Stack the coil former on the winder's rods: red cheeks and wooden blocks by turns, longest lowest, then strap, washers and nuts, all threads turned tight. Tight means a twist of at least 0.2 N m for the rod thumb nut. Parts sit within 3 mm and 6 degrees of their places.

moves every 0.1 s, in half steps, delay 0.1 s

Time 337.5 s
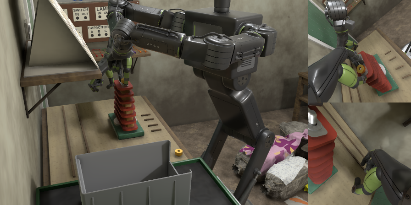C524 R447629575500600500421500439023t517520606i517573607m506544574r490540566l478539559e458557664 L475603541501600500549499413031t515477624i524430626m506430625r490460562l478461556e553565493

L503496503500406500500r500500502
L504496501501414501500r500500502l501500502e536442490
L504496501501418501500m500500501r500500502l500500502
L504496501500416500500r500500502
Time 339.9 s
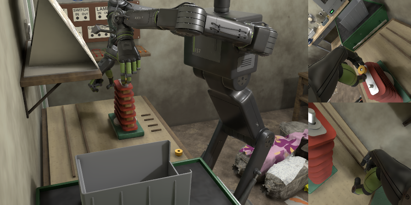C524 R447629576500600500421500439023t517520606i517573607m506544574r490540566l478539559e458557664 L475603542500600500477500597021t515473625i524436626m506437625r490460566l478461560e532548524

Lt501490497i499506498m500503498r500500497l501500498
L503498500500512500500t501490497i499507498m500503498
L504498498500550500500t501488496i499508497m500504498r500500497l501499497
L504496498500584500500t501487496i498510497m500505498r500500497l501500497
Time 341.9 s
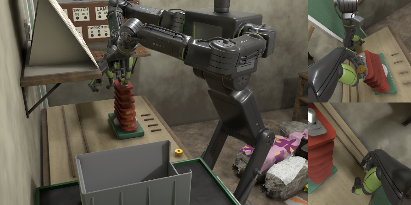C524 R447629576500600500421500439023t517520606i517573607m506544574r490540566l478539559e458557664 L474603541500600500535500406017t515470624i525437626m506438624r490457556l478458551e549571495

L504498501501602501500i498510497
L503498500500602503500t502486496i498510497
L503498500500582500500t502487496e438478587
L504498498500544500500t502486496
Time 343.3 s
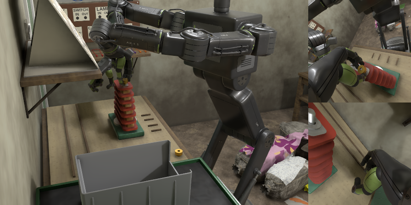C524 R447629576500600500421500439023t517520606i517573607m506544574r490540566l478539559e458557664 L474603542500600500464500407022t515472624i524434626m505436625r490457556l478458551e535566511

L504498498500422500500t500503500r500502506l501502505e553506429
L507498498500404500500i500499500m501497500r500502504l500502504
L508496500500400500500r500503504l501502506e576492428
L507496501501398501500r500502504
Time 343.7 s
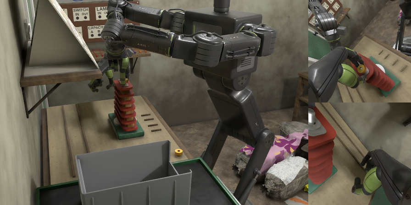C524 R447629575500600500421500439023t517520606i517573607m506544574r490540566l478539559e458557664 L474603541500600499520499402031t515476624i524430625m506430625r490459560l478460555e549566496

L504496501501400501500l501500504e563466457
L504496501501408501500l500500502
L504498501501414501500r500499502e536440490
L504498501501416501500
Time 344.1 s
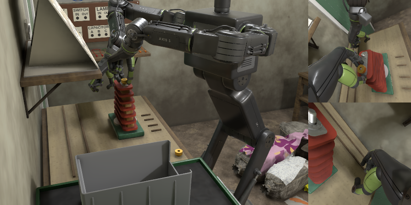C524 R447629576500600500421500439023t517520606i517573607m506544574r490540566l478539559e458557664 L475603541500600500579500439031t515476624i524430626m506430625r490461564l479461559e560556490

L504496501500416500500
L504496501500416500500
L503498503500412500500r500500501e478460531
L503498503500406500500
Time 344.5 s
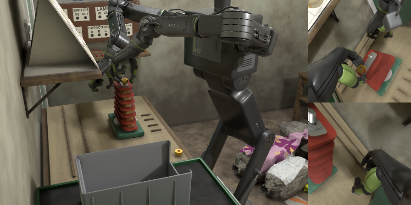C524 R447629576500600500421500439023t517520606i517573607m506544574r490540566l478539559e458557664 L475603541500600500600500496031t515476624i524430626m506430625r490460565l478461559e559544494

L501498501500402500500
L503496500500400500500e444468565
L503496500500400500500
L504498501500400500500
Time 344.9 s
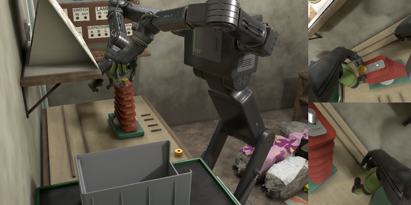C524 R447629576500600500421500439023t517520606i517573607m506544574r490540566l478539559e458557664 L475603541500600500578500563031t515476624i524430626m506430625r490460566l478461559e549538507

L504498501500400500500e440498578
L503498503500400500500e438528565
L503498503500400500500e434574546
L504500501501406499500e443578540
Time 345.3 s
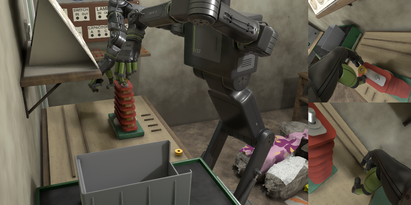C524 R447629576500600500421500439023t517520606i517573607m506544574r490540566l478539559e458557664 L475602542499600500515500599031t515476624i524430626m506430625r490460566l478461559e536544519

L504502498500442497500
hold
L506498500500498500500
L506498500
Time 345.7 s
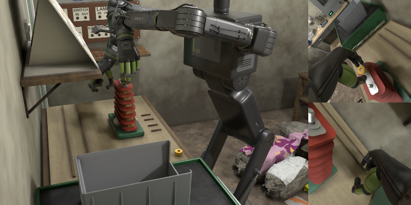C524 R447629576500600500421500438023t517520606i517573607m506544574r490540566l478539559e458557664 L475603542500600500480500598031t515476624i524430625m506430625r490460566l478461559e532549523

Lt500496500i500506500m500504500
hold
Li500506500m500504501
Lt500497500i499504499m500504500
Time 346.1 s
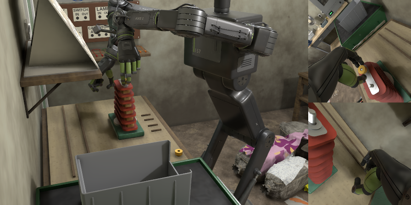C524 R447629576500600500421500439023t517520606i517573607m506544574r490540566l478539559e458557664 L475603542500600500480500598024t515473624i524435626m506433625r490460566l478461559e532549523

Lt500497500i499501499m500505500
Lt501500500i499502500m500501500
Lt501493498i499506499m500503499r500500498l500500499
Lt502485496i499510498m499506497r500500497l501500497
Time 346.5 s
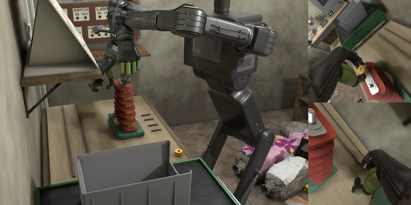C524 R447629576500600500421500439023t517520606i517573607m506544574r490540566l478539559e458557664 L475603542500600500480500598020t515472624i524436626m506437625r490460566l478461559e532549523

L503498500500506500500t501490498i499507498m500504498
L504498498500540500500t501489497i499508497m500504498r500500497l501499497
L506498500501578501500t501488496r500500497l501499497
L506498500501598501500t501486496i499510497m500506498r500500497
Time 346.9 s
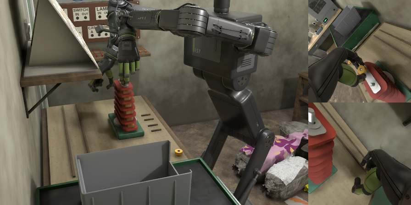C524 R447629576500600500421500439023t517520606i517573607m506544574r490540566l478539559e458557664 L475603542500600500500500600018t515471624i524437625m506438624r490460562l479461556e533548521

L506498500500602500500r500500497l500500498e550490432
L506498500500600500500t500485496i498512497m499507498r500500497l500500498
L504498501500600500500t500483495m499507497
L504498501503602500500t500481494i497514496m499509497r499499498l500499498e562520432
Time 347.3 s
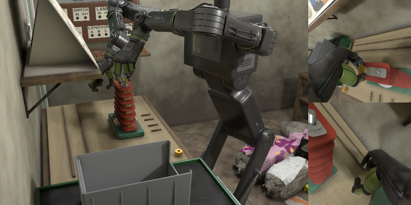C524 R447629576500600500421500439023t517520606i517573607m506544574r490540566l478539559e458557664 L475603541500600499574500567017t515470624i524436626m506438625r491460558l479460553e547547503

L506500500503602500500
L506500500501598501500t501482494m500509496
L504500501501596501500r500499499l500499499
L503500500501592499500
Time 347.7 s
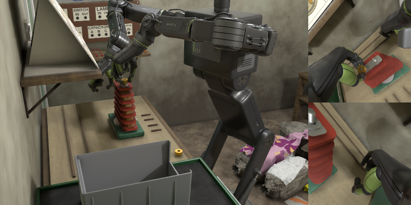C524 R447629576500600500421500439023t517520606i517573607m506544574r490540566l478539559e458557664 L475603541500600499600500500017t515469624i524436626m506438625r490459557l479459551e559554491

L503500500501590499500
L504500501503588500500r500498499
L503500500503588500500e480562504
L503500500501590499500
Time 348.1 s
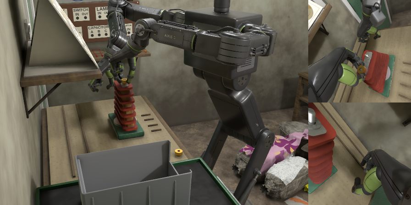C524 R447629576500600500421500439023t517520606i517573607m506544574r490540566l478539559e458557664 L474603541499600499579500438017t514470624i524437626m506438625r490457556l478458551e558565489

L503500500501594499500
L503500500501600499500
L503500500500602500500e428508562
L504500501500602500500t502483495m500508497
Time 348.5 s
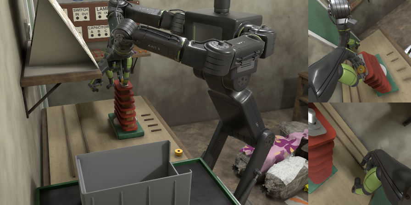C524 R447629576500600500421500439023t517520606i517573607m506544574r490540566l478539559e458557664 L474603541500600500519500402017t514470624i524437626m506438625r490457556l478458551e546571498

L503500500500602500500t501488496i498510496m500505498
L504500501500586500500t501487496i498511496m500506498e432474587
L504498501500548500500t501484495i498512496
Lt502481494m500507497
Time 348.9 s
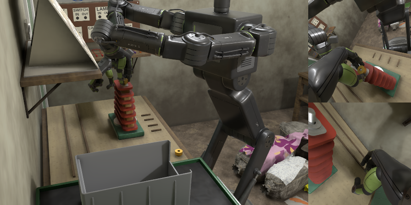C524 R447629576500600500421500439023t517520606i517573607m506544574r490540566l478539559e458557664 L474603542501600501462501408017t514471624i524438625m506439625r490457556l478458551e534567513

Lm500506497
L504498498t501486496i499509497m500504498
Lt501492498i499506498m500502499
Lt500499500i500501500m500501500
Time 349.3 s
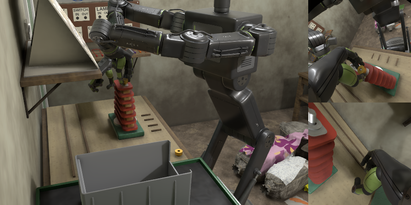C524 R447629576500600500421500439023t517520606i517573607m506544574r490540566l478539559e458557664 L474603542500600500461501408018t514471624i524437626m506438625r490457556l478458551e533567514

L504498498499498501500t500502500i500498500m500499500e500492500
L504498498499492501500t500504500i500497500m500497500
L504500498500474500500t500505500i499493500m500493500r500501501l500501501
L504500498500436500500t501504500i499494499m500493500r500501502
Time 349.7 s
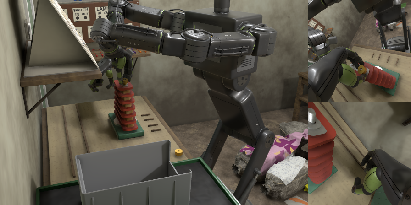C524 R447629576500600500421500439023t517520606i517573607m506544574r490540566l478539559e458557664 L474603542500600500466500406023t514474624i524434626m506436625r490457556l478458551e534566512

L506498497500404500500t501502500i500496499m500495500r500502506l500501504e572506414
L507496495501392501500i500499500r500501504l500501504
L507496498501392501500i500501500l501501506e577484432
L506496503500398503500r500502503
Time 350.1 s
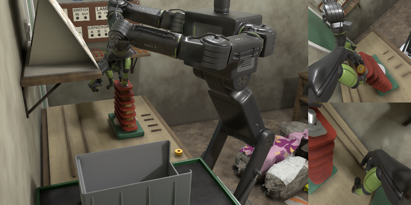C524 R447629575500600500421500438023t517520606i517573607m506544574r490540566l478539559e458557664 L474603541501600500533499406032t515477624i524429625m506430625r490459561l478460555e548567497

L504496504500404503500r500502503l501501504e555450469
L503496503501410501500r500501503l500500502
L504496501503416500500
L504498501501418499500r500499501
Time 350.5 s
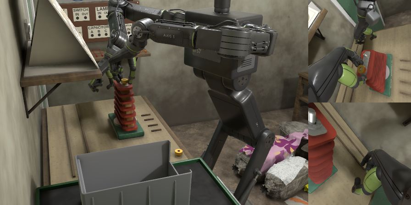C524 R447629576500600500421500439023t517520606i517573607m506544574r490540566l478539559e458557664 L475603541500600500586500449031t515477624i524430625m506430625r490461564l479461559e560557490

L504498501500418500500r500499501
L504498501500416500500r500499501e478478521
L504498501500406500500e460494529
L503498500500396500500r500500501
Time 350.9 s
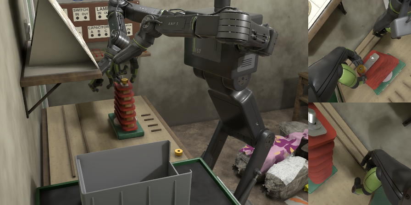C524 R447629576500600500421500439023t517520606i517573607m506544574r490540566l478539559e458557664 L475603541500600500598500517031t515477624i524430625m506430625r490460565l478461559e557548494

L501496501500390500500
L501496501500390500500e433472577
L503496503499390499500
L504496501499390499500
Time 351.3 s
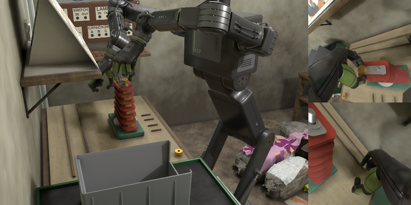C524 R447629576500600500421500439023t517520606i517573607m506544574r490540566l478539559e458557664 L475603542499600500556500583031t515477624i524430625m506430625r490460566l479461559e544543509

L504498501499390499500e434528573
L503500500499390499500
L504500501501422499500
L504498501500466500500
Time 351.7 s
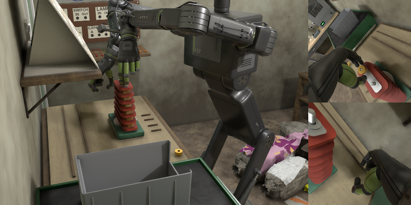C524 R447629576500600500421500439023t517520606i517573607m506544574r490540566l478539559e458557663 L475603542500600500486500599031t515477624i524430625m506430625r490460566l479461559e533548522

L506498500
hold
hold
hold
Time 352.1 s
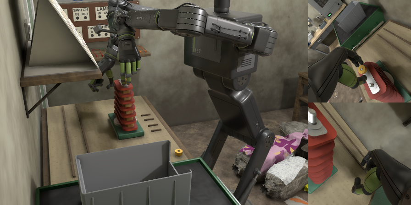C524 R447629576500600500421500438023t517520606i517573607m506544574r490540566l478539559e458557663 L475603542500600500483500598031t515477624i524430625m506430625r490460566l479461559e533548522

Lt500493500i500504500m500504500
Lt500491500
Lt500497500m500504500
Lt500502500i500504500m500504500
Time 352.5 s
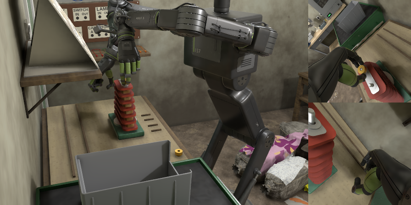C524 R447629576500600500421500439023t517520606i517573607m506544574r490540566l478539559e458557664 L475603542500600500483500599023t515471624i524434625m506433625r490460566l479461559e532548523

Li500499500m500504500
Lm500504500
Lt501495499i500502499m500500499r500500499
Lt501487497i499507499m500503498r500500497l500500498
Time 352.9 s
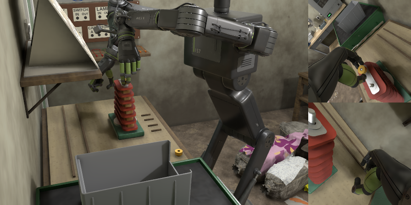C524 R447629576500600500421500439023t517520606i517573607m506544574r490540566l478539559e458557664 L475603542500600500483500599023t515473624i524433625m506437625r490460566l479461559e533548522

Lt502481495i499509498m500506497l501500497
Lt502484496i499508498r500500497
L504498498500512500500t502484495i499510497m500506498r500500497l501499498
L503498497500550500500t502484495m500507498l500500498
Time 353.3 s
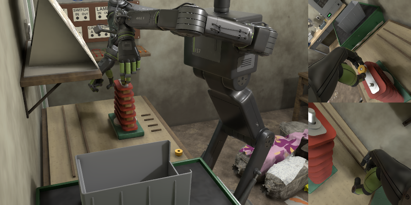C524 R447629576500600500421500439023t517520606i517573607m506544574r490540566l478539559e458557664 L475603542500600500486500599018t515470624i524435625m506438624r491460562l479460556e533548522

L503498497503584500500t501483495r500500497l500500498
L503498497503596500500t501482494i498510497r500500497l500500498
L501500499500598500500t502481494i498511497m500507497l500499498e550494435
L503500500500600500500r499499498l500499498
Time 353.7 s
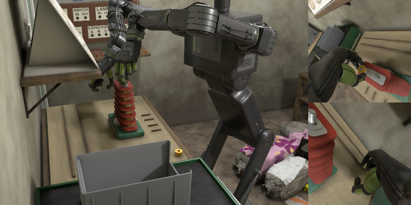C524 R447629575500600500421500438023t517520606i517573607m506544574r490540566l478539559e458557663 L475603542500600500543500591017t515470624i524436625m506438624r491460559l479460554e539546512

L503500500501600501500r499499498l500499498
L503500500501598501500t501481494l500499498e559522435
L503500500501600501500
L501500501500598500500r500499499
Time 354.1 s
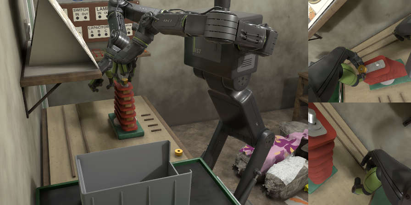C524 R447629575500600500421500439023t517520606i517573607m506544574r490540566l478539559e458557664 L475603541500600500596500530017t515469624i524435625m506438624r490459557l478459551e555550495

L501500501500596500500
L501500501501592501500
L501500501501588501500r500498499
L501500501500586500500
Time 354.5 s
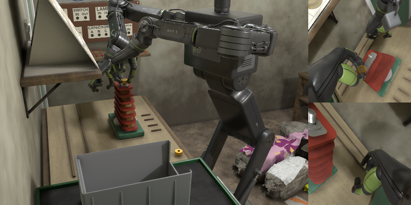C524 R447629575500600500421500439023t517520606i517573607m506544574r490540566l478539559e458557664 L474603541500600500593500463017t515469624i524436625m506438624r490458556l478458551e560560489

L501500501500586500500e474560508
L503502503500590500500
L503502503500598500500
L503500503500602500500
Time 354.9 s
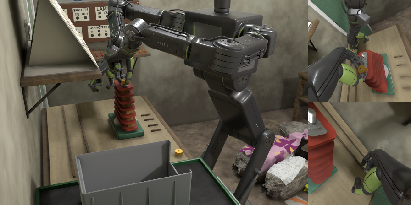C524 R447629575500600500421500439023t517520606i517573607m506544574r490540566l478539559e458557664 L474603541500600500550500413017t515469624i524436625m506438624r490457556l478458551e552570493

L503500503500602500500e428500565
L503500503500600500500
L503500503497602500500
L504500501497580500500e441478584
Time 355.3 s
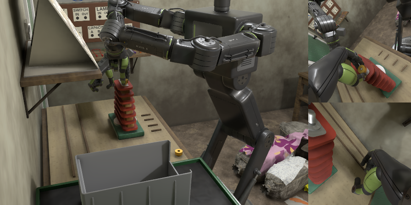C524 R447629576500600500421500439023t517520606i517573607m506544574r490540566l478539559e458557664 L474603542500600501478501402017t516469624i524436625m506439624r490457556l478458551e537569508

L504500501499540499500
L506498500
hold
hold
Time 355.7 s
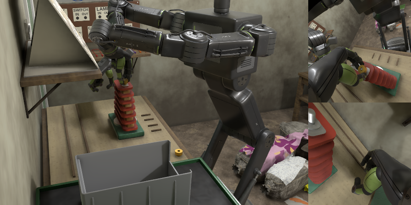C524 R447629575500600500421500438023t517520606i517573607m506544574r490540566l478539559e458557664 L474603542500600501461501408017t517470624i524436625m506439624r490457556l478458551e533567514

L506500500497500500500t499490497i499506498m500503499
Lt500501500i500501500m500501500e501492501
L506500500499494501500t500502500i500498500m500498500
L504500498499482501500t500504500i500495500m500496500
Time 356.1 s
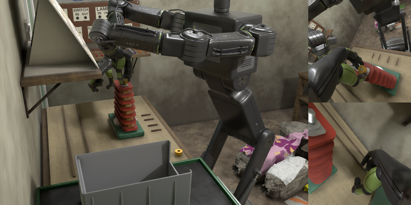C524 R447629576500600500421500439023t517520606i517573607m506544574r490540566l478539559e458557664 L474603542500600500462500408019t517472624i524435625m506439624r490457556l478458551e533566514

L506500497500448500500t500503500m500495500
L506498497499412499500e567506420
L507496495500392500500t499502500m500496501r500501502l501502502
L507494498501390501500m500497501r500502506l500502505
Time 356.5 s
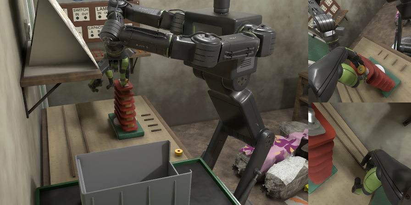C524 R447629575500600500421500439023t517520606i517573607m506544574r490540566l478539559e458558664 L474604541501600499518499402028t517475624i524431625m506433624r490457556l478459551e546567498

L506496500501396501500m500497501r500502504l500501504e571470445
L504496501500402500500r500503504l500501503
L503496500499408501500t499500500r500502504l500500502
L504498501501414501500
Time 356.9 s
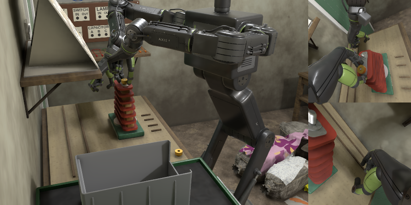C524 R447629576500600500421500439023t517520606i517573607m506544574r490540566l478539559e458557664 L474603541500600499579499439030t516476624i524431625m506431625r490461562l478461556e559558490

L504496501501418501500l501500502
L504496501500418500500r500499502e500438521
L504498501500418500500l500500502e483462525
L504498501500414500500l500500502e470490524
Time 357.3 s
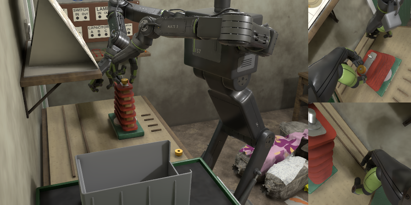C524 R447629576500600500421500439023t517520606i517573607m506544574r490540566l478539559e458557664 L475603541500600499599500487030t515476624i524431625m506431625r490460565l479461558e561549492

L501498501500402500500
L501498501500392500500
L501496501500390500500
L503496500500388500500e433478580
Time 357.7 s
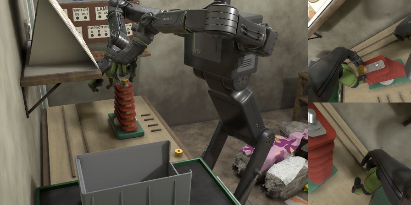C524 R447629576500600500421500439023t517520606i517573607m506544574r490540566l478539559e458557664 L475603542500600500576500565030t515476624i524431625m506431625r490460566l479461560e549543503

L503498500499388499500
L504496501499390499500e433524574
L504500501500390500500
L504500501501406499500
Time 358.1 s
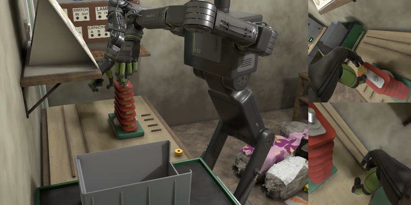C524 R447629576500600500421500439023t517520606i517573607m506544574r490540566l478539559e458557664 L475603542499600500505500600030t515476624i524431625m506431625r490460566l479461560e535546519

L504498501500448497500
hold
hold
hold
